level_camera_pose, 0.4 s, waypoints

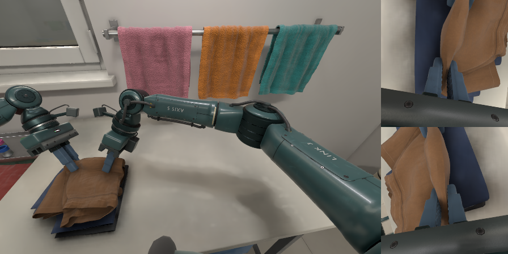R -235 351 280, -46 83 -31, 0 35 94, 11. L -335 352 282, 45 84 -31, -1 -35 -94, 9. Base. Camera 1191, 0 60 80, 100 0 0
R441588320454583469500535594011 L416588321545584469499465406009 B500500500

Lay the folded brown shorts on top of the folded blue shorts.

R442587322454583469500535594029 L416588323544584469499465406029 B499500500
